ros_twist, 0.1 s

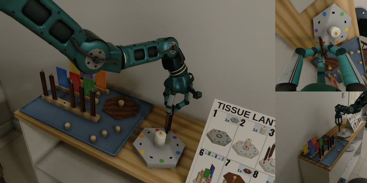R 605 17 144, -8 -2 -100, -88 46 7, 4, tips 0 -8 149, 11 7 152, -8 4 150. Base. Camera 148 -474 668, 43 70 -57, 87 -48 8

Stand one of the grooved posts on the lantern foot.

twist: {linear: {x: 0.001, y: -0.002, z: -0.009}, angular: {x: 0.03, y: 0.03, z: 0.00}}
gripper: {position: 0.033}
thumb: {thumb_x: 0.000, thumb_y: 0.000, thumb_z: 0.000}
index: {index_x: 0.000, index_y: 0.000, index_z: 0.000}
middle: {middle_x: 0.000, middle_y: 0.000, middle_z: 0.000}
cmd_vel: {linear: {x: 0.000, y: 0.000}, angular: {z: 0.00}}
